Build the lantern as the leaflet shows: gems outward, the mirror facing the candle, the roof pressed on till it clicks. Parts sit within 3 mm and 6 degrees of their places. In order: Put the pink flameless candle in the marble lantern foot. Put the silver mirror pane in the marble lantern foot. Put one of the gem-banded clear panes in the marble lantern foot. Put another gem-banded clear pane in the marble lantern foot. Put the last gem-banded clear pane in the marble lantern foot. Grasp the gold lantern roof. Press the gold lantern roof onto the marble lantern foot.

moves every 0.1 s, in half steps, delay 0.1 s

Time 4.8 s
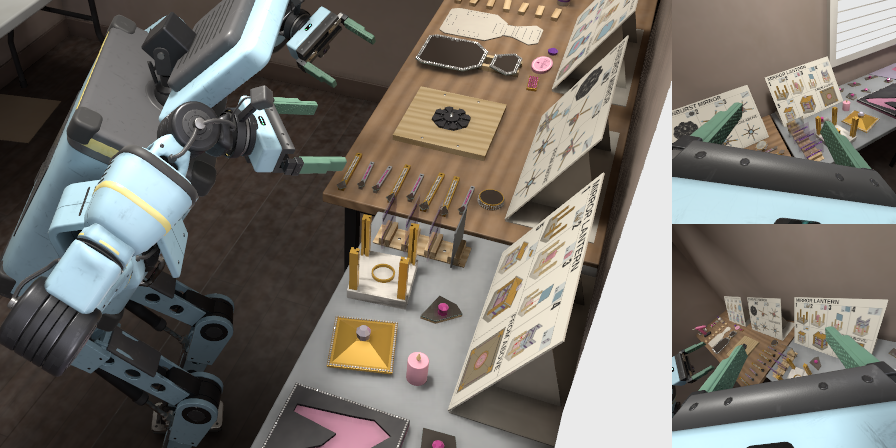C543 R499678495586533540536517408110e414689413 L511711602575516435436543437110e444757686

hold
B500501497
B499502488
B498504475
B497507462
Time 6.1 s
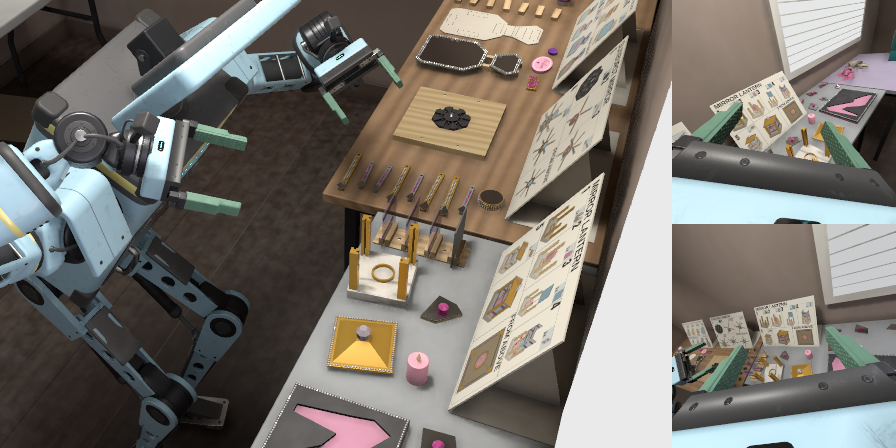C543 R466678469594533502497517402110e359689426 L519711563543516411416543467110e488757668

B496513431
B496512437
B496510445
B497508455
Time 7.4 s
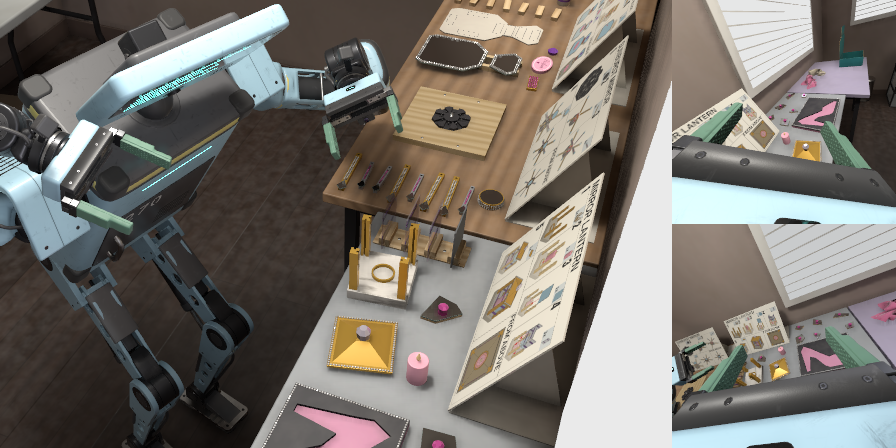C543 R439678460591533475469517407110e320689453 L515711535516516402410543493110e518757642

L512520468504496502460
L523534446512488506465
L531550430522480514500
L536560420530474520500
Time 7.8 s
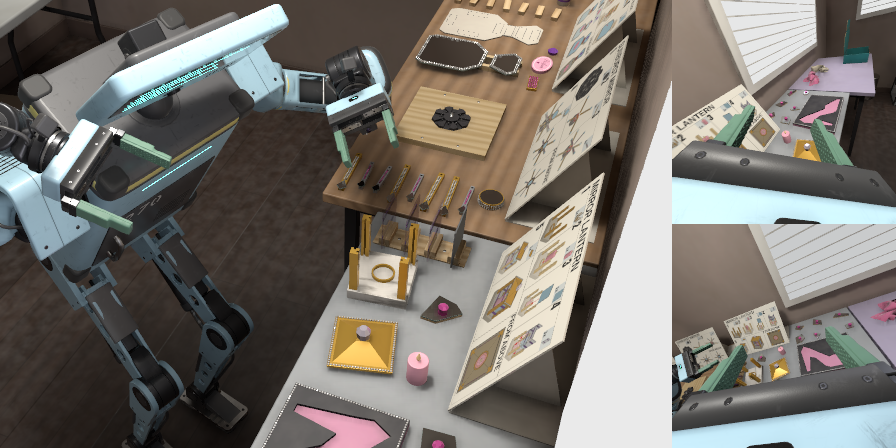C543 R439678461591533475469517407110e320689453 L518715529519520404409542491072e521757636

L537564418534468522500
L536566420535466524500
L535568422536466527500
L533568422535466529500
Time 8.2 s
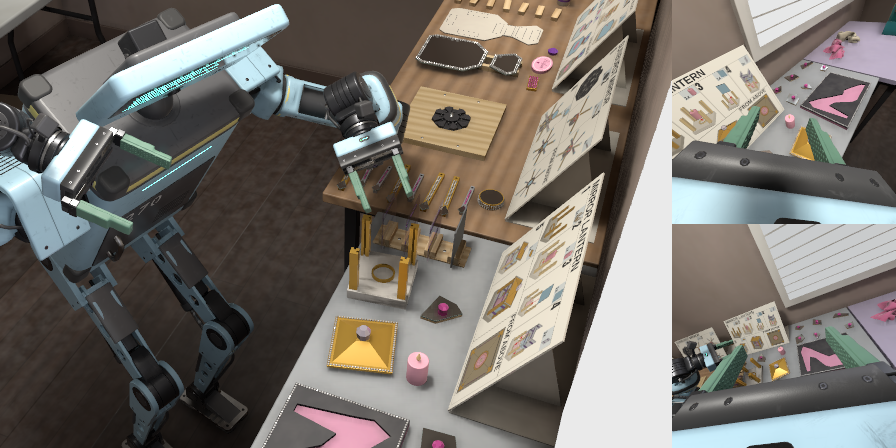C543 R439678460591533475468517407110e320689453 L526729511533546418407530479066e528755610

L532570424532466530500
L531572426529466531500
L528574427528466532500e483480406
L525576429528466534500e481472414
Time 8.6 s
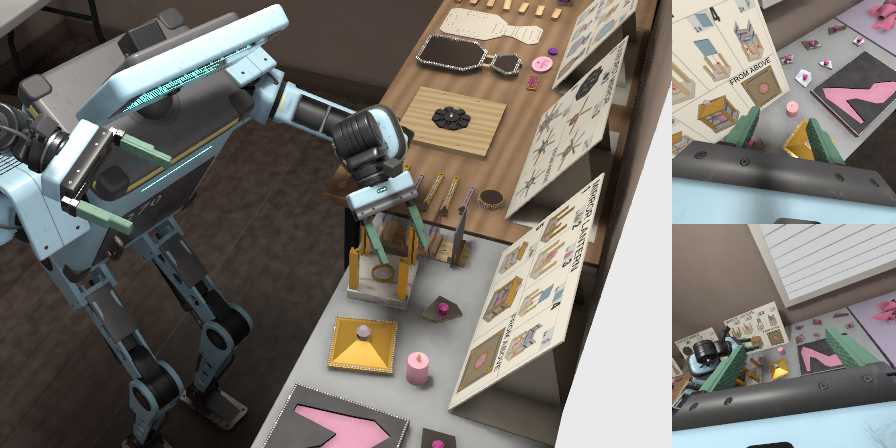C543 R438678460591533475468517407110e320689453 L533746493537574444410515460066e525751581

L525578434525466535500
L522582439521468533500
L516584446519472530500
L513576462512482520500
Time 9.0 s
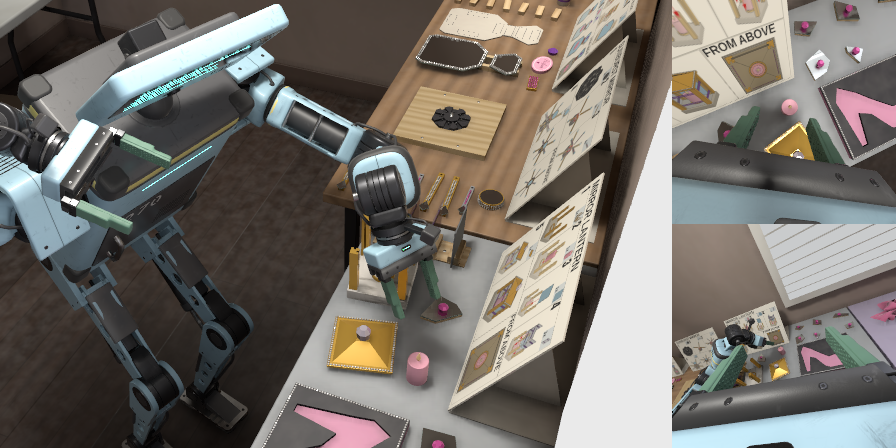C543 R438678460591533475468517407110e320689453 L537761480529589465418504443066e521747568

L507566477504490511500
L503550490500496504500
L501532498
L500514500
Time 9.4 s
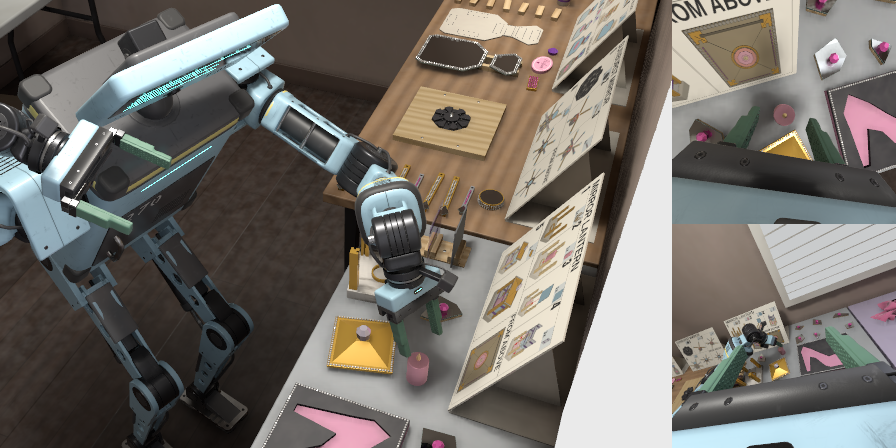C543 R439678460591533475469517407110e320689453 L539775474523593473423500436066e516749561

hold
hold
L500508500
L498518499
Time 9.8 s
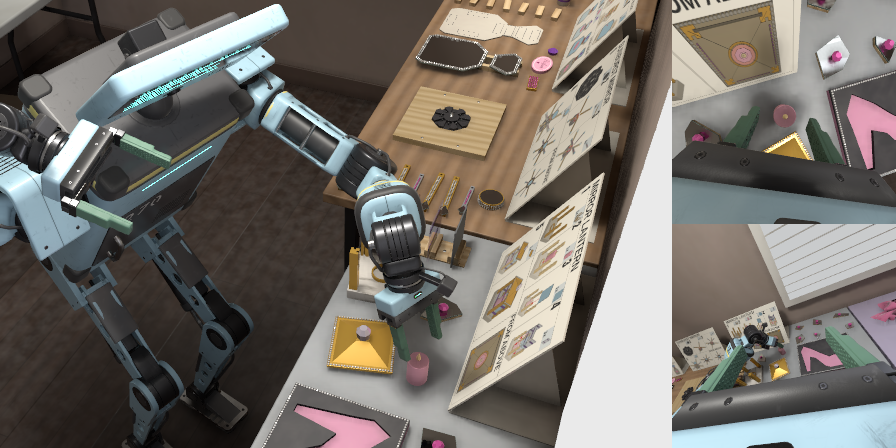C543 R438678460591533475469517407110e320689453 L539777474523593473423500436066e516750562

L496532498
L496538498501500503500
L496540498
L498534499
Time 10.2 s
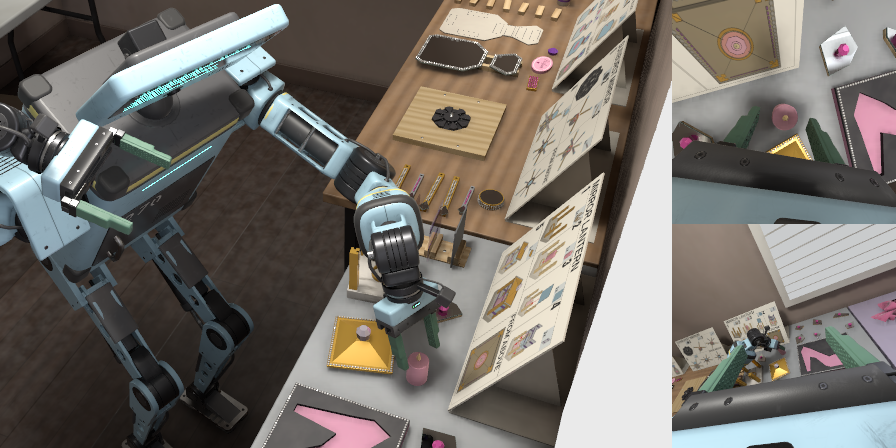C543 R438678460591533475469517407110e320689453 L538784474522594473423500436066e515753562

L500524500
L500514500
L500506500
hold
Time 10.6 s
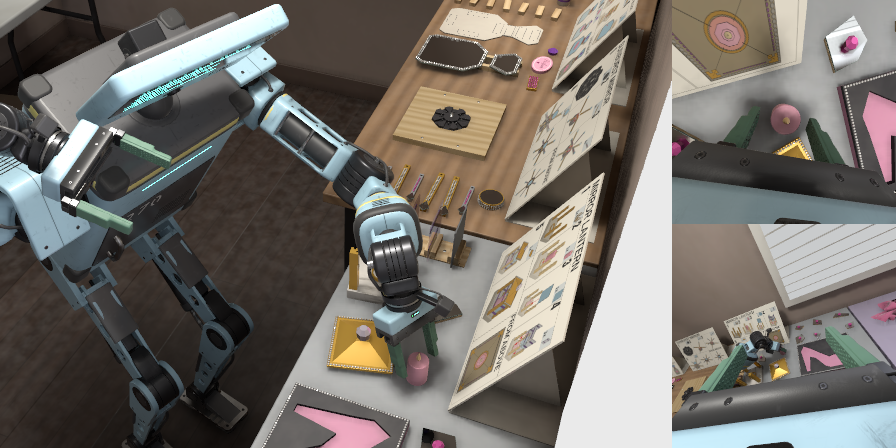C543 R438678460591533475469517407110e320689453 L538788474522594473423500436066e514756563

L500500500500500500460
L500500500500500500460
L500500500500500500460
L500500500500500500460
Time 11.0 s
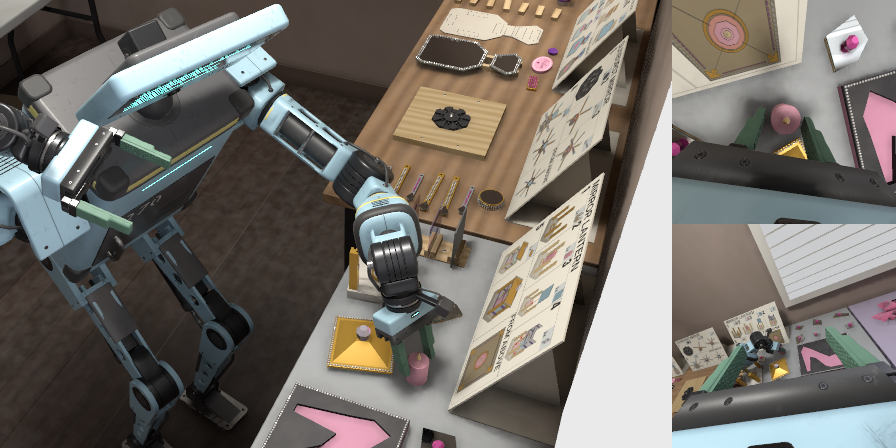C543 R438678460591533475469517407110e320689453 L538788474522594473423500436043e514756563

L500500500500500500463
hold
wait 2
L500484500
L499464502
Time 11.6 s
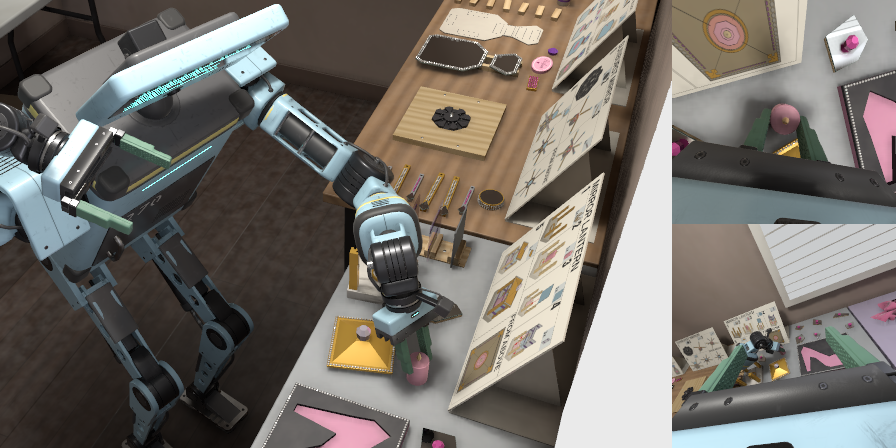C543 R438678460591533475469517407110e320689453 L538788474522594473423500436037e514756563

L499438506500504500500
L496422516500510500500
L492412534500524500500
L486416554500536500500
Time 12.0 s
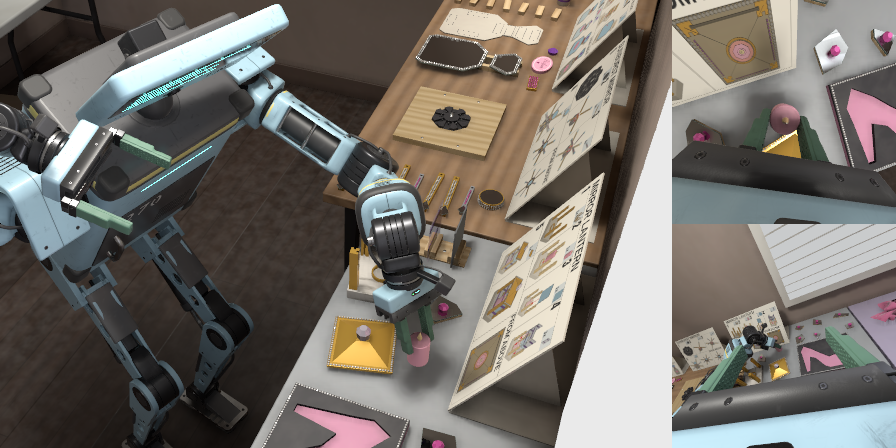C543 R438678460591533475469517407110e320689453 L538774476521594472420500440038e517751563

L483426568500542500500
L481436578500544500500e539476569
L480444584502544501500e542460582
L479450590502544501500e539454591
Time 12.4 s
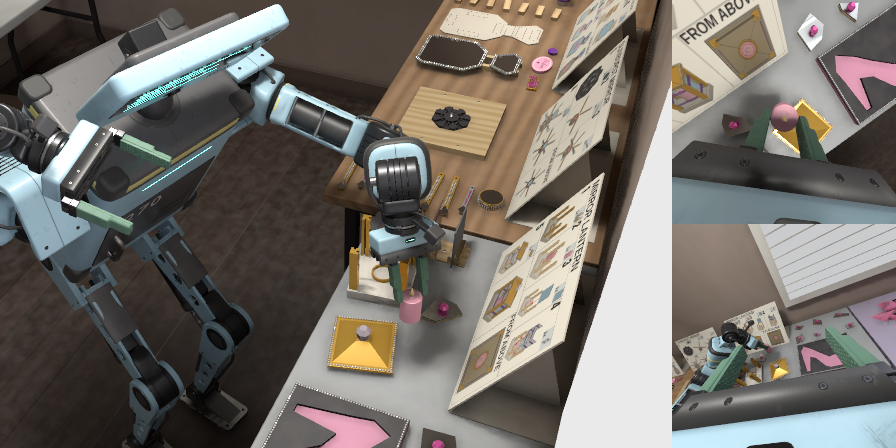C543 R439678460591533475469517407110e320689453 L534759491512593466405500467036e524746575

L477458594502544501500e530464596
L476466596502544501500e520478589
L475472597502544501500e515476595
L477478598502544501500e508480594
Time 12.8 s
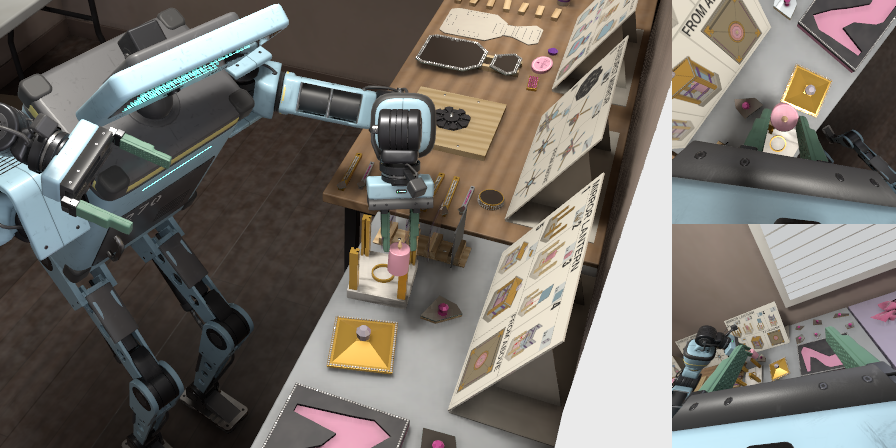C543 R439678460591533475469517407110e320689453 L529749514500593464400501503036e532737600

L478490596501538503500
L479508586501530503500
L486520558502518501500
L493526528502508501500
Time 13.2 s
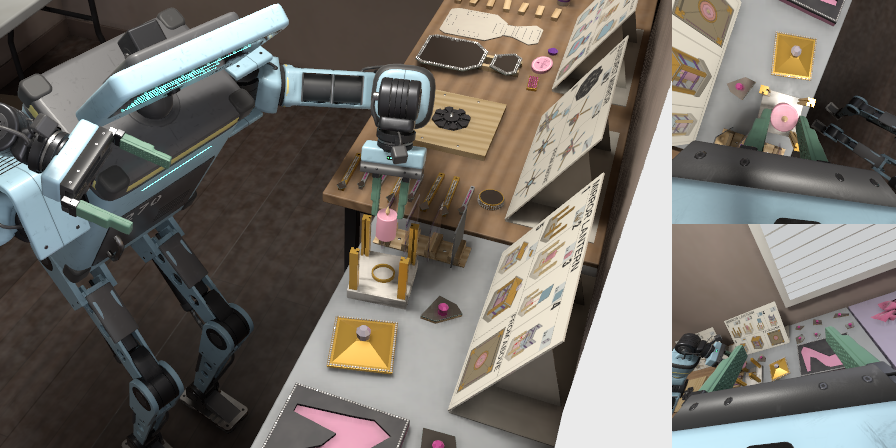C543 R438678461591533475469517407110e320689453 L525749530492593465403501524036e532737614

L498528508
L500524500
L500514500
hold
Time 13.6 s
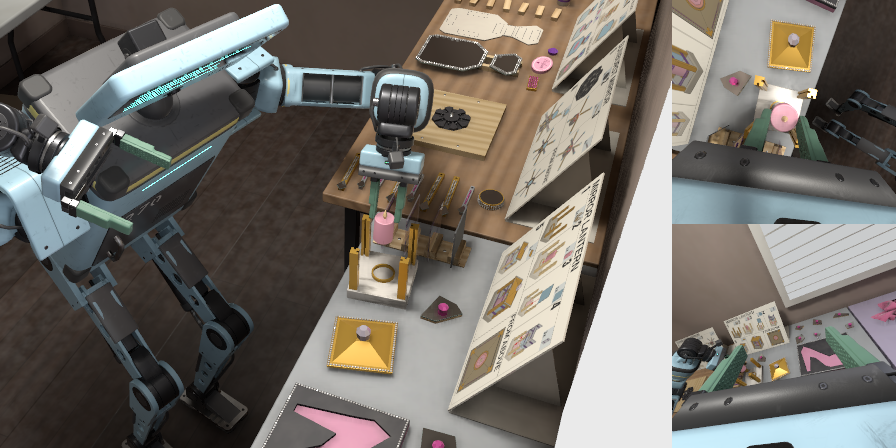C543 R439678460591533475469517407110e320689453 L525754532491594466403500526036e531739618

hold
L500500500
L500502500
L502510501
L504520502501502498500
L504536500502502496500
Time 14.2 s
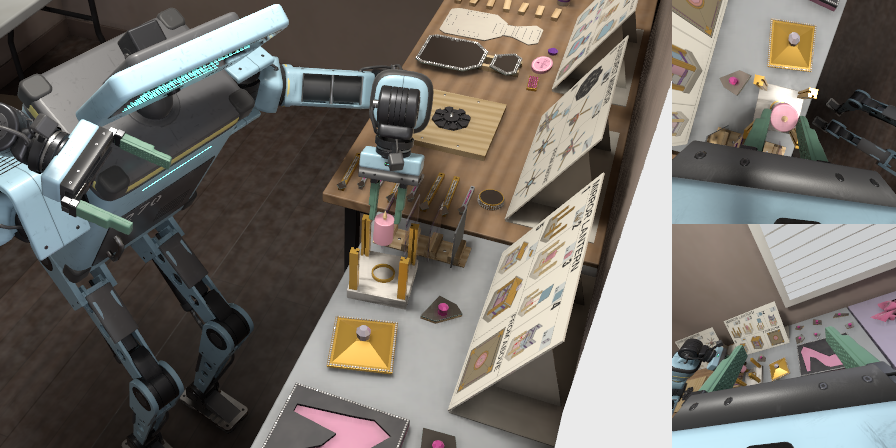C543 R438678460591533475469517407110e320689453 L525755532491594466403500525036e531740619

L504550500505500496500
L502556501
L500556500
L500550500
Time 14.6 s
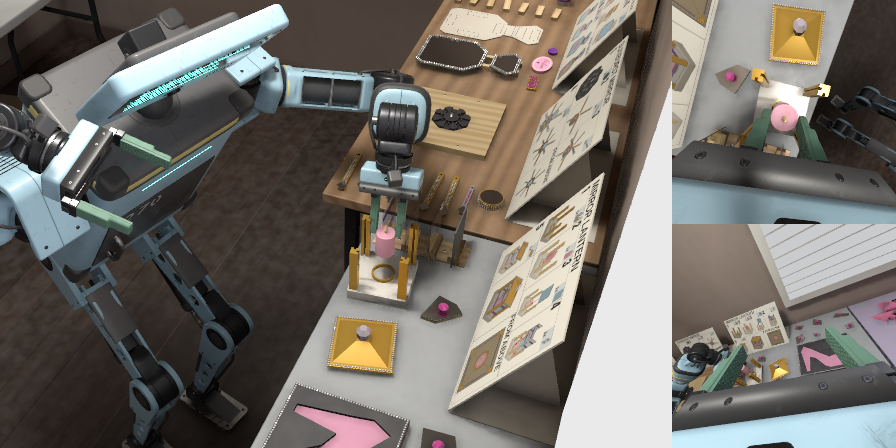C543 R438678460591533475469517407110e320689453 L525765532493595468403502526036e530744620

L500538500
L500526500
L500516500
hold
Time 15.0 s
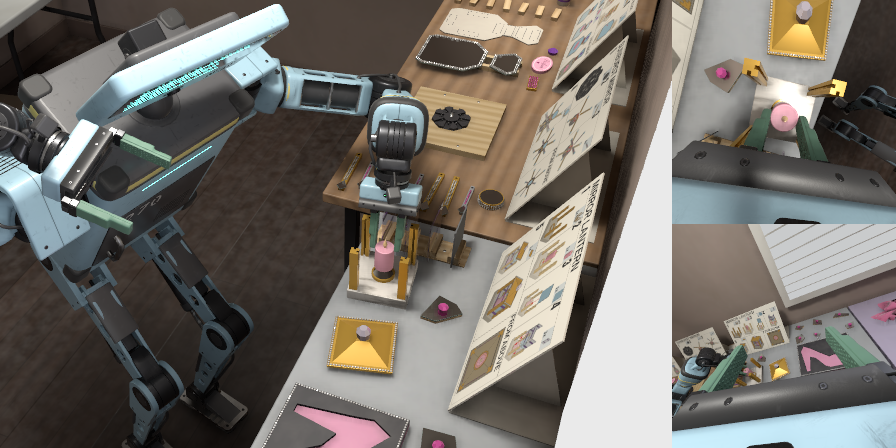C543 R439678460591533475469517407110e320689453 L525773532493595468403502526036e529747622

L500502500
hold
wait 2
L500506500
L500514500501500498500
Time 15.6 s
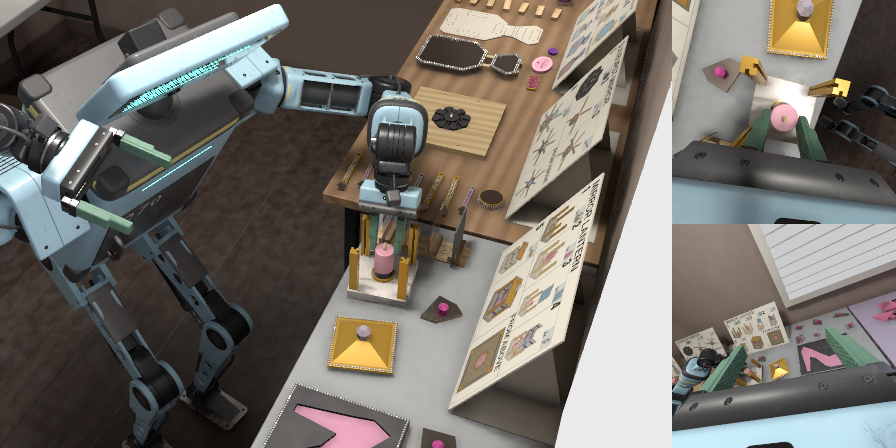C543 R438678460591533475469517407110e320689453 L525774532493595468403502526036e528748623

L500516500
L500514500
L500514500
L500514500
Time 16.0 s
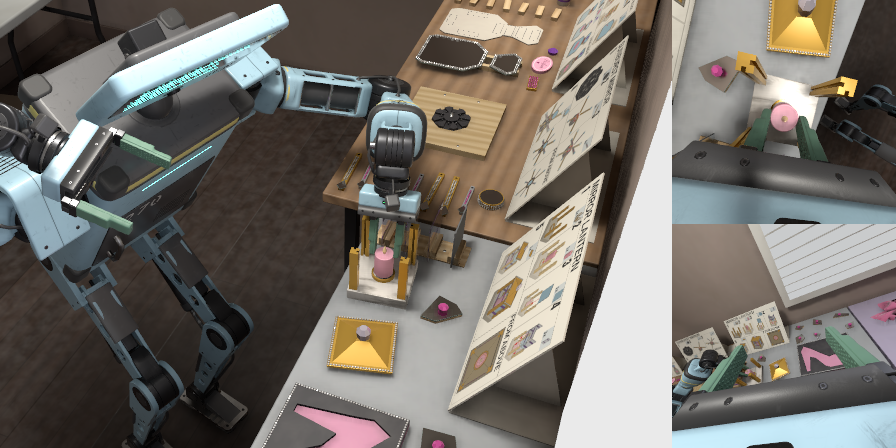C543 R438678460591533475469517407110e320689453 L525777532494595469404503526036e528749623

L500510500
hold
hold
hold
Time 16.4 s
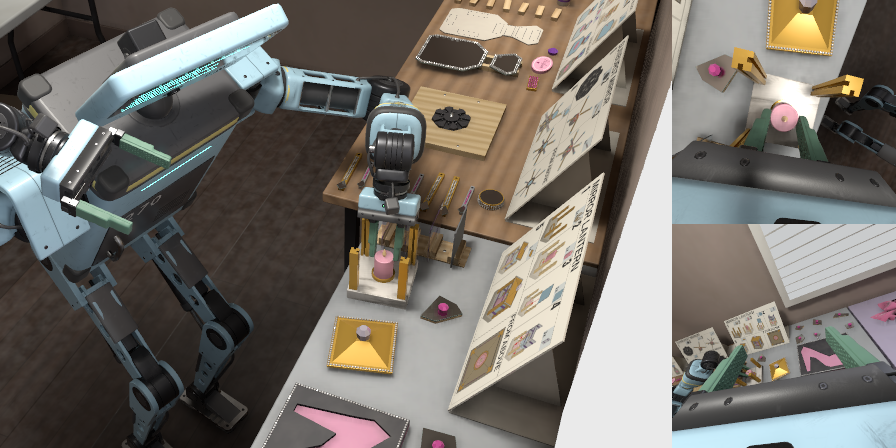C543 R438678460591533475469517407110e320689453 L525779532494595468403503526036e528749623

L500500500500500500500
hold
hold
hold
L500500500500500500513
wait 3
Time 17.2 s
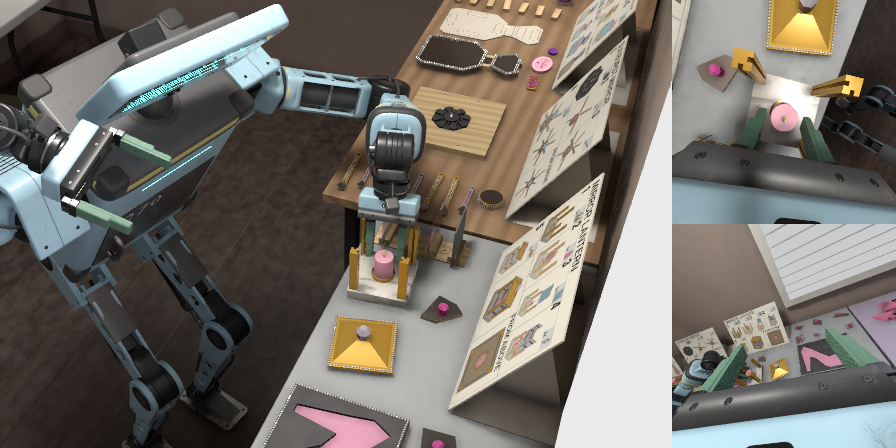C543 R438678460591533475469517407110e320689453 L525779532494595468403503526049e528749623

L500496500
L500484500502500501500
L500462500
L501436498
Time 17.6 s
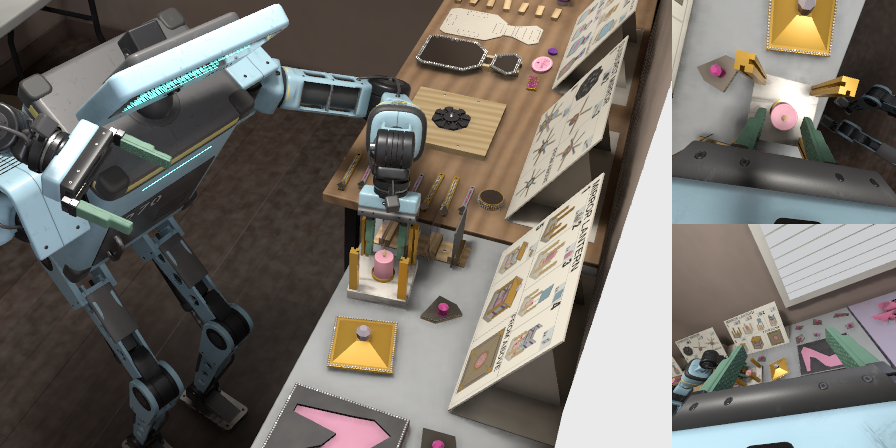C543 R439678461591533475469517407110e320689453 L525777532494595469403502526049e528749623

L504418502
L514410507499502502500
L529416513497504501477
L553432524496504503500
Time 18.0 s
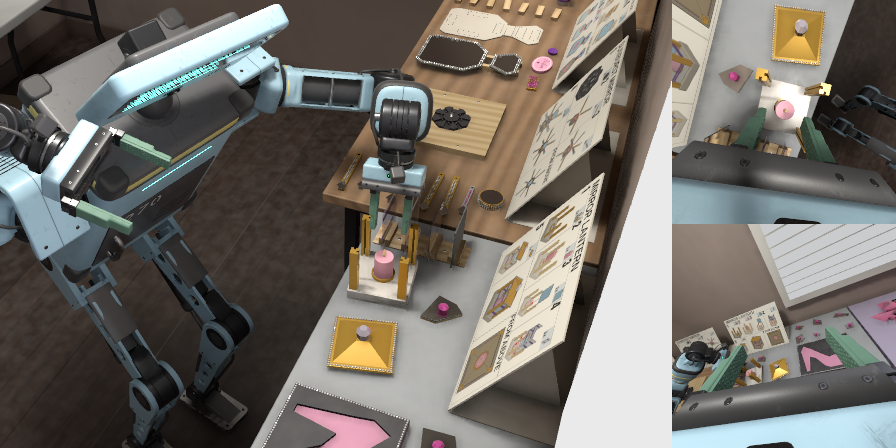C543 R438678460591533475469517407110e320689453 L529757534493594468404502527041e531741619

L574454535495506502500
L586474539494506504500
L589492541494506504500
L587508540495506502500
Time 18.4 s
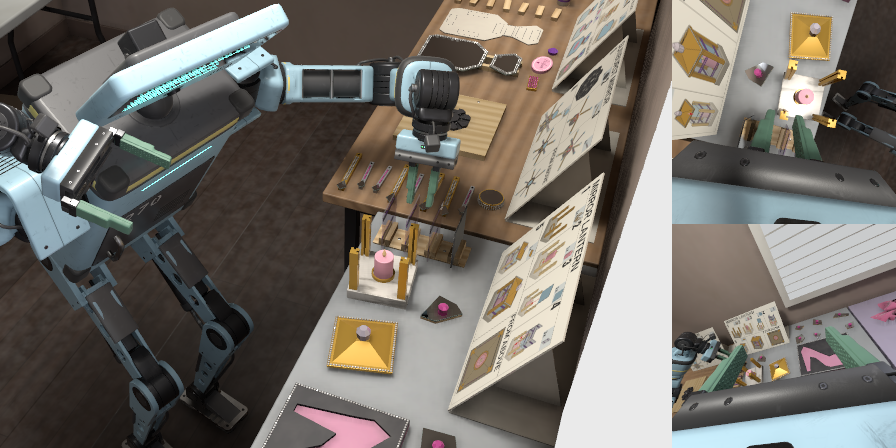C543 R438678461591533475469517407110e320689453 L546750542489593464405501532026e530738624

L584526538495506502500
L573546533495506502500
L554558525496506503500
L532558516
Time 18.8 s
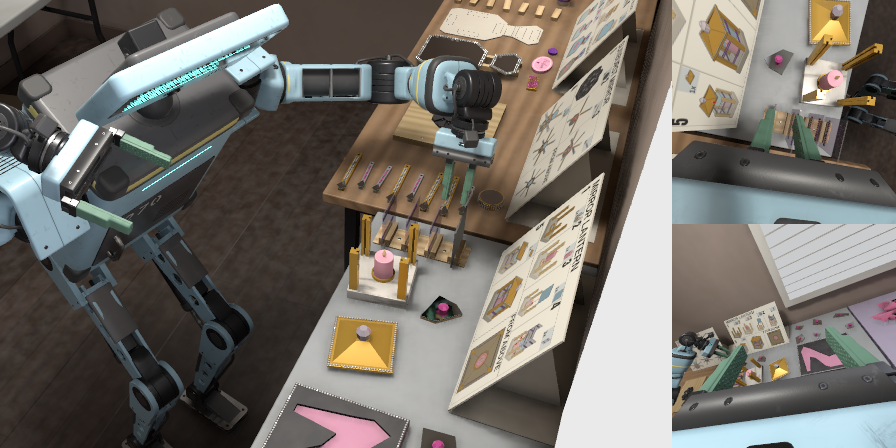C543 R439678461591533475469517407110e320689453 L561759549485591462407500536026e529740627

L514550507
L504538502
L500524500
hold
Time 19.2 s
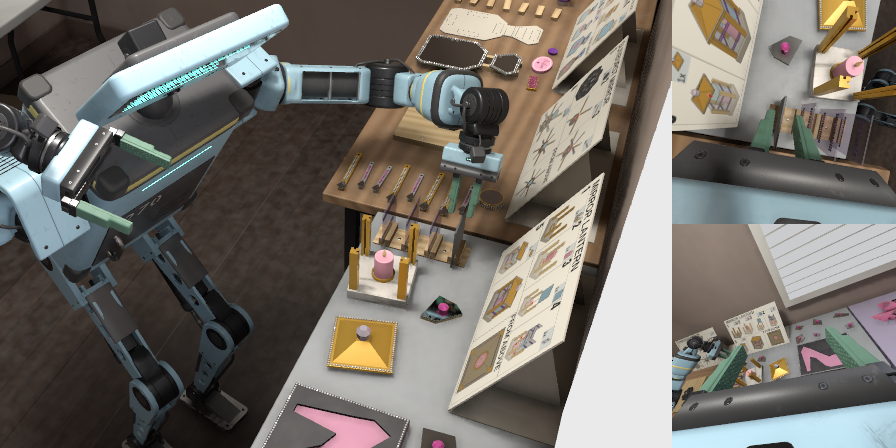C543 R438678460591533475469517407110e320689453 L563767550485591462407500536026e528743629

hold
hold
L500508500
L500520500
L502536501
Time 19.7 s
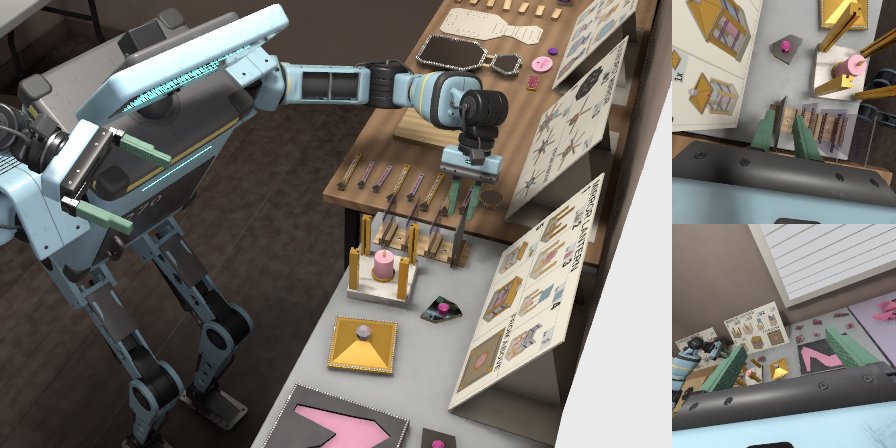C543 R438678460591533475469517407110e320689453 L563769550485591462407500536026e528744629

L504544502
L502544501
L500538500
L500528500
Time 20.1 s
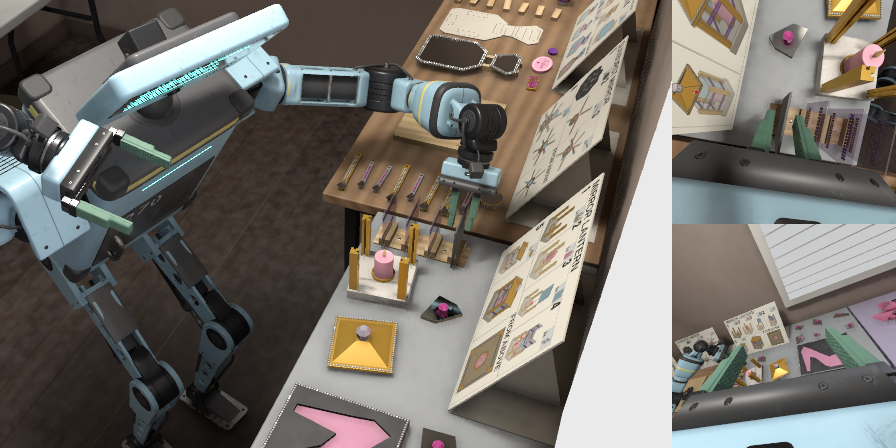C543 R439678460591533475469517407110e320689453 L563777550485591462407500536026e527747631

L500516500
L500508500
hold
hold
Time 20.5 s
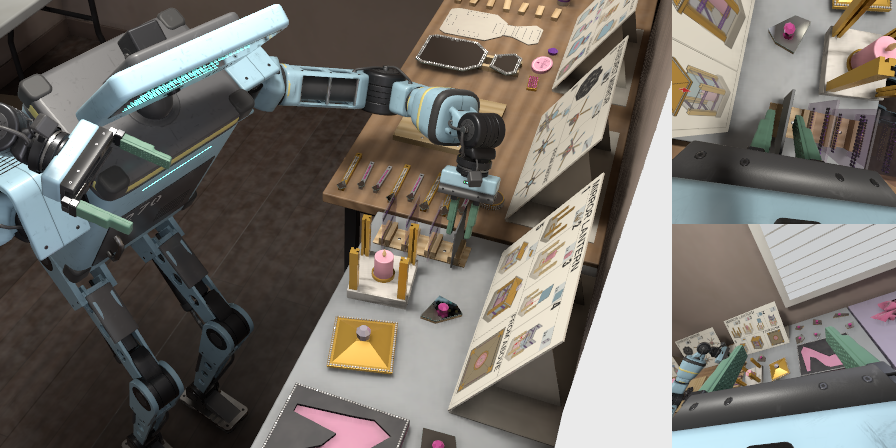C543 R438678460591533475469517407110e320689453 L563781550485591462407500536026e526748631

L500500500500500500474
hold
hold
hold
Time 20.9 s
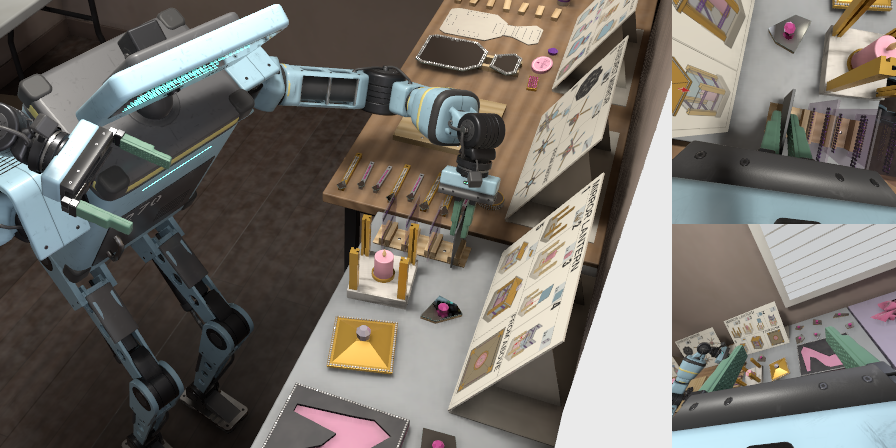C543 R438678460591533475469517407110e320689453 L563781550485591462407500536003e526748631

hold
hold
L500482500
L500462500
L499432497
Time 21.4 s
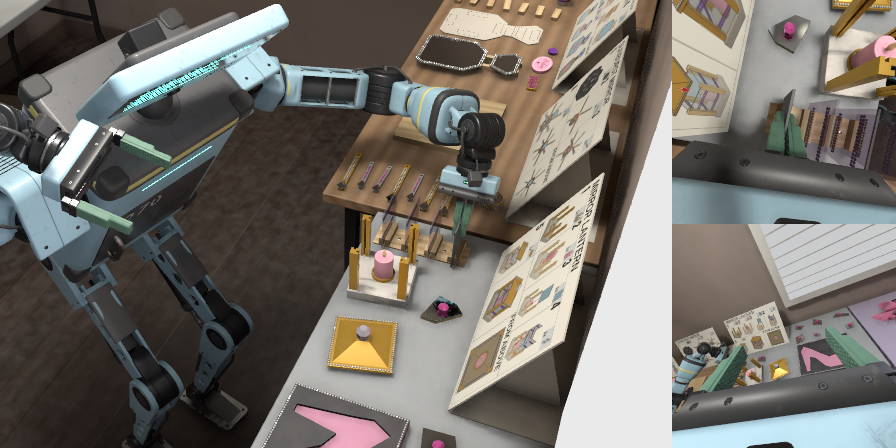C543 R439678460591533475469517407110e320689453 L563780550485591462407500536003e526747631

L495410493
L481400484500496500500
L467402472500494500500
L455410461500494500500e512468472
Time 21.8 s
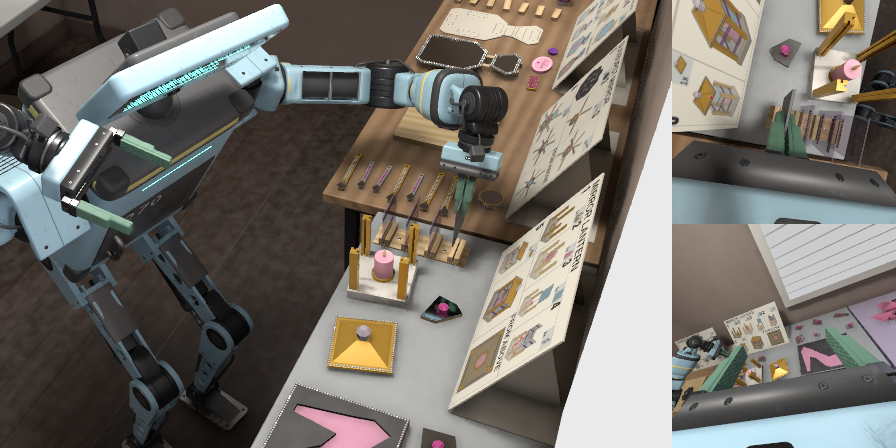C543 R439678460591533475469517407110e320689453 L562762548486591461406500535003e529742628

L448420453500494500500
L438432446500492500500
L432444441500492500500
L430464440499494502500
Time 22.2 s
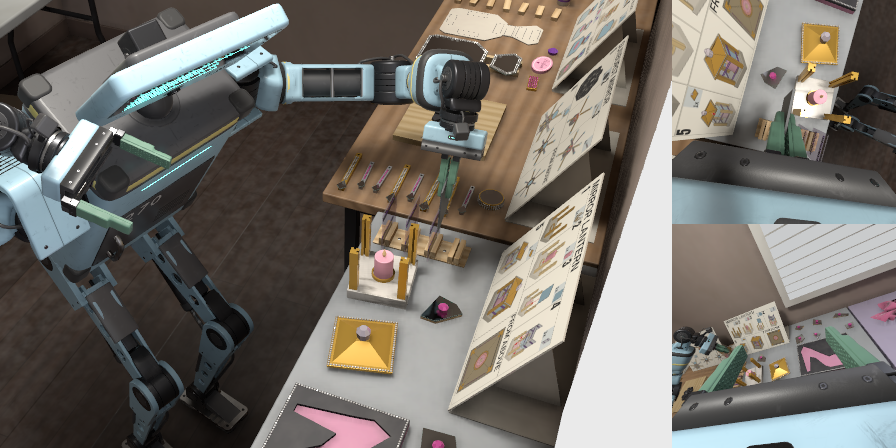C543 R439678460591533475469517407110e320689453 L550744538488591461405500530003e531735620

L434486444499496502500
L456512462
L479528480500498500500
L492530494
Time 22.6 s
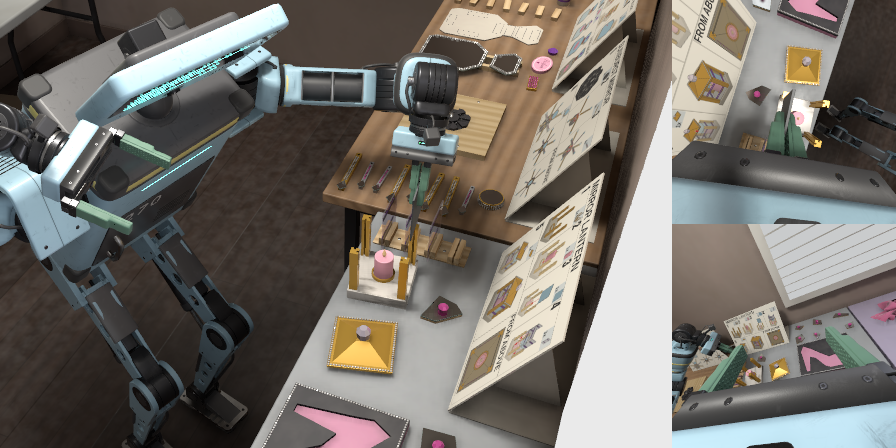C543 R438678460591533475469517407110e320689453 L537741527489591460404500527003e532735612

L498524499
L502514501
hold
L500500500
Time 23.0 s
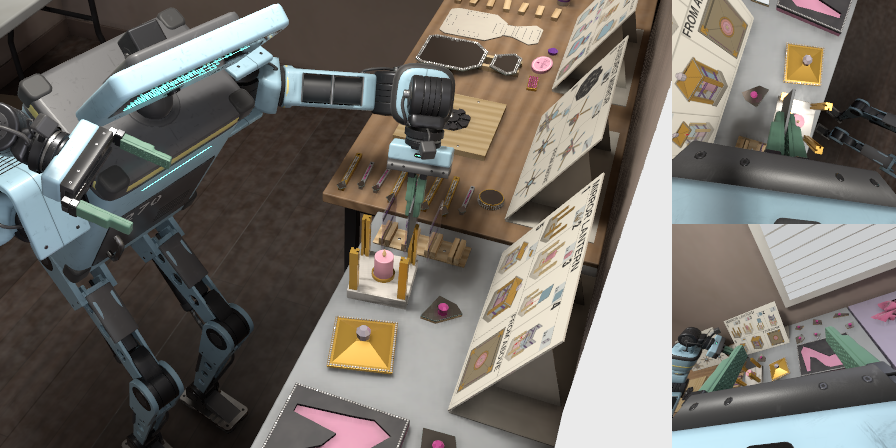C543 R438678460591533475469517407110e320689453 L537746526489591460403500526003e532737612

hold
hold
L500512500
L500522500
L500522500
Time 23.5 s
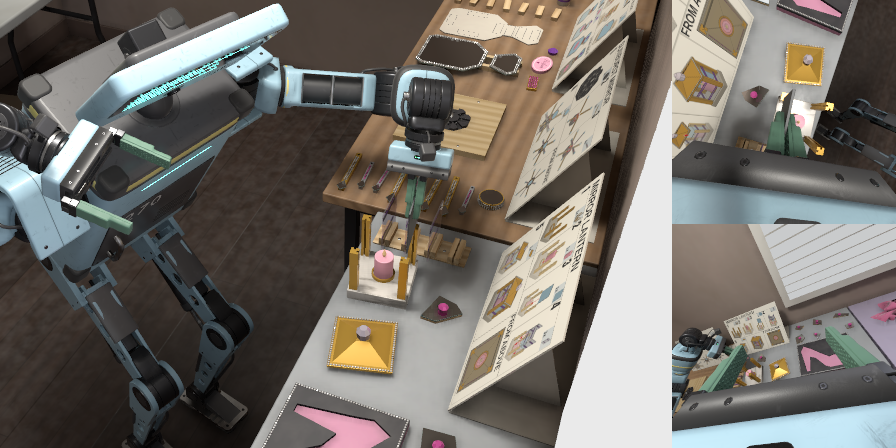C543 R438678460591533475469517407110e320689453 L536748526489591460403500526003e532738613

L500516500
L500514500
L500514500
L500510500
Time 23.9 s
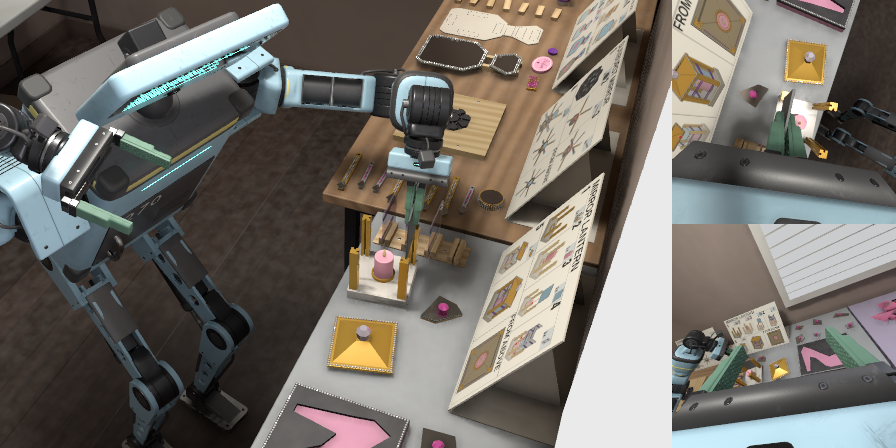C543 R438678460591533475469517407110e320689453 L536751526489591460403500526003e531740614

L500504500
hold
hold
L500510500
L500522500
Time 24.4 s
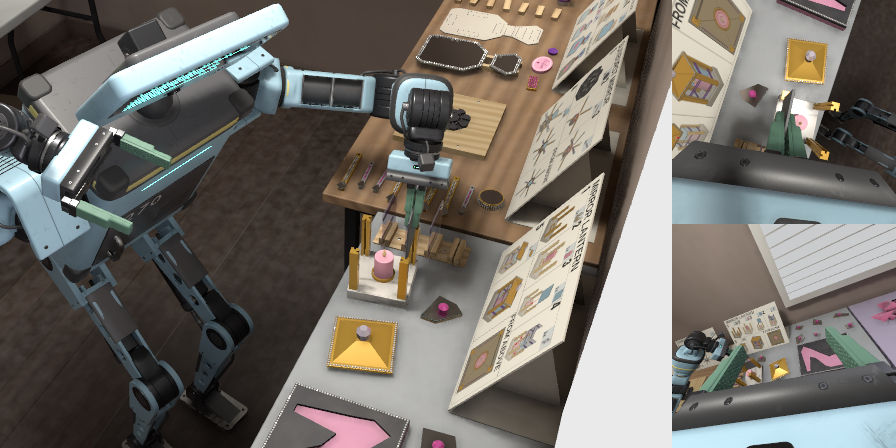C543 R438678460591533475469517407110e320689453 L536753526489591460403500526003e531741615

L500542500
L500558500
L500566500
L502564501
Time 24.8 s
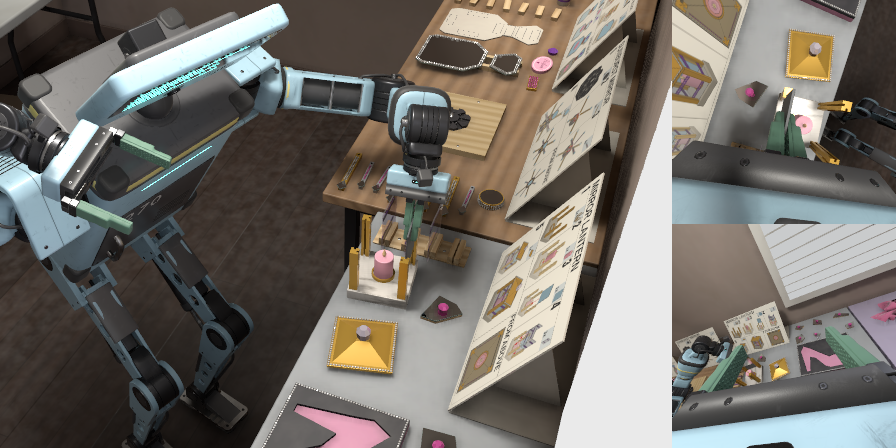C543 R439678460591533475469517407110e320689453 L536763526489591460403500526003e530744617

L502556501
L500544500
L500532500
L500518500
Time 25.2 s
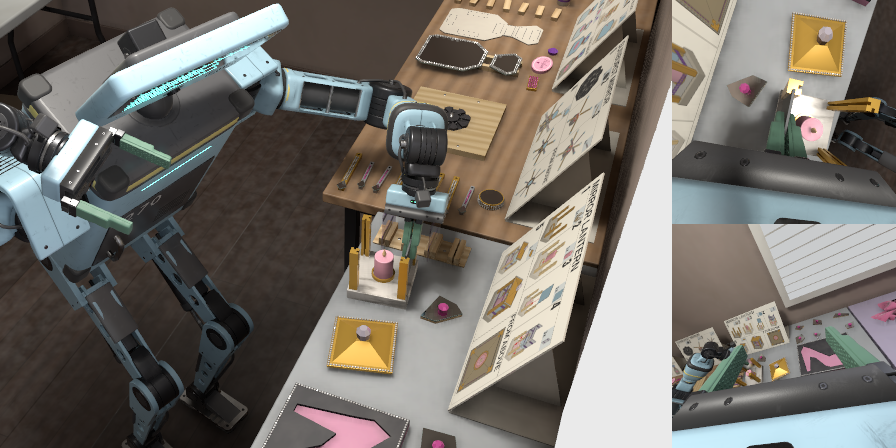C543 R438678460591533475469517407110e320689453 L537774526489591460403500526003e529749619

L500508500
hold
hold
L500502500500500500524
hold
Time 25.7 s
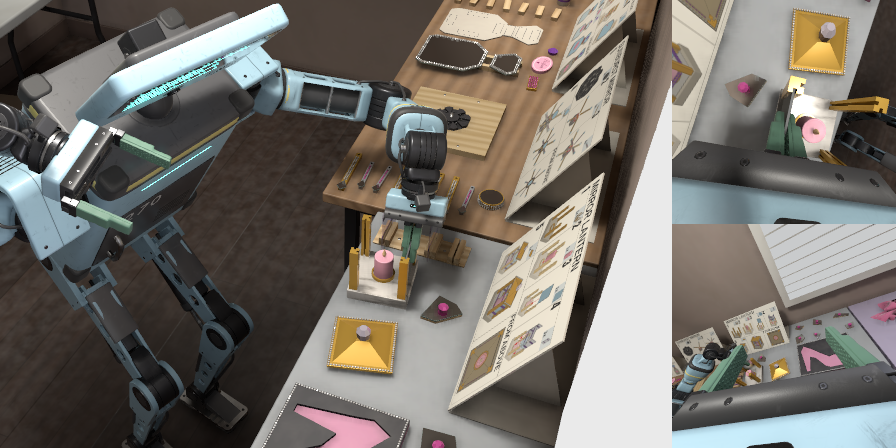C543 R438678460591533475469517407110e320689453 L537775527489591460403500526003e528750620

hold
hold
hold
hold
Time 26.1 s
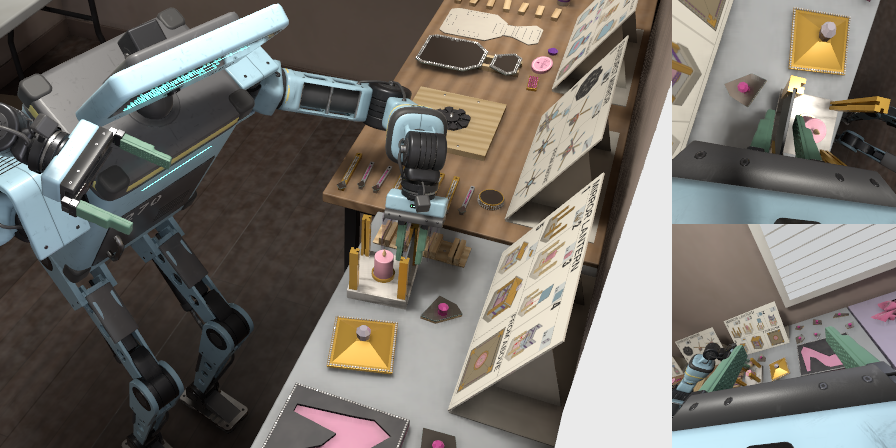C543 R438678460591533475469517407110e320689453 L537776527489591460403500526027e528750620

L500490500
L500474500
L500450500
L500424500
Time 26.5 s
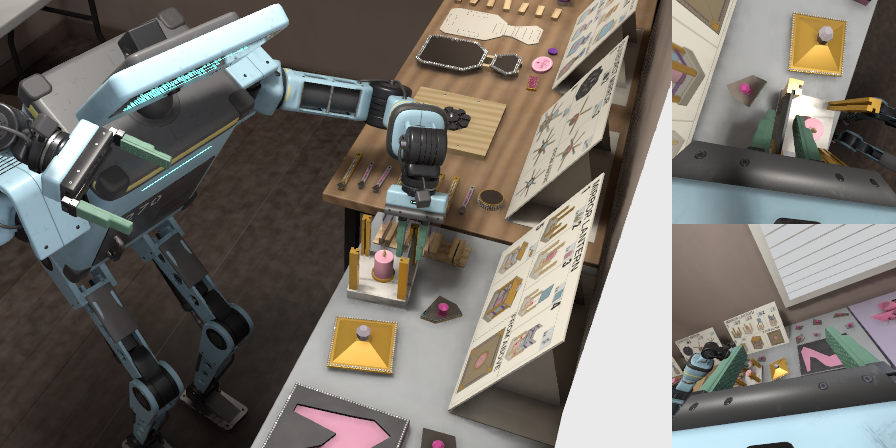C543 R439678460591533475469517407110e320689453 L537772527490591460403500526027e529749620

L502408505
L501404516501502498500
L504418540503504499500
L508442572503506499500
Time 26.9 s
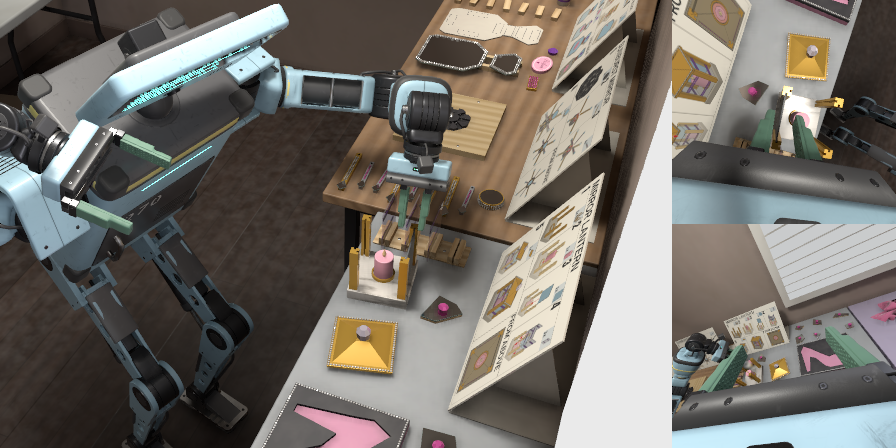C543 R438678460591533475469517407110e320689453 L537751531490591461404501527027e531740617

L511476593503508499500
L512508600504508500500e478488592
L511538593504508502500
L509558579502508501500
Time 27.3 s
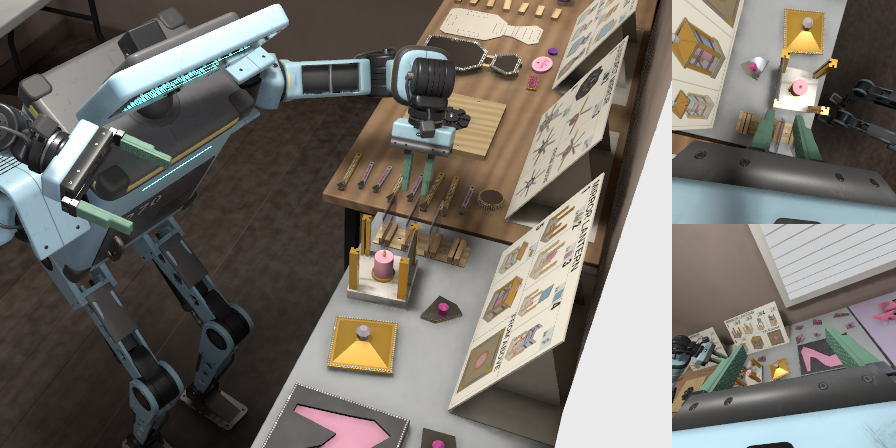C543 R439678461591533475469517407110e320689453 L539750549488592463405501532027e529737630

L505568556503508499500
L503568533
L500556513502502501500
L500538504
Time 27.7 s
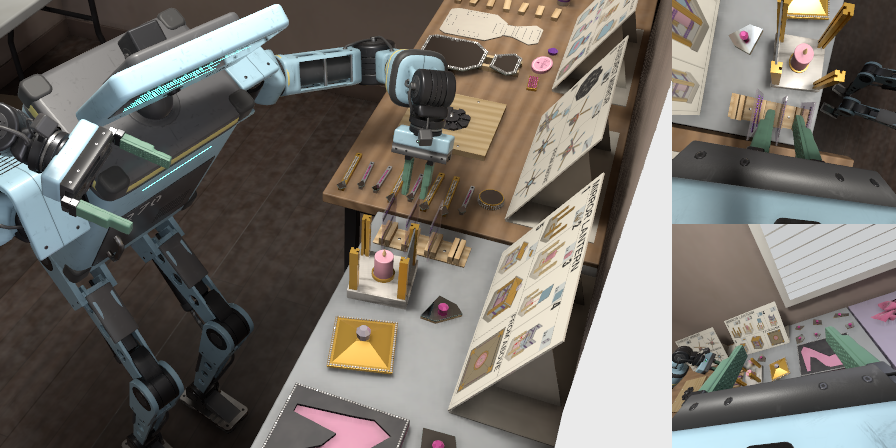C543 R438678461591533475469517407110e320689453 L540764559487593465407500536027e522738645

L500522500
hold
L500502500
hold
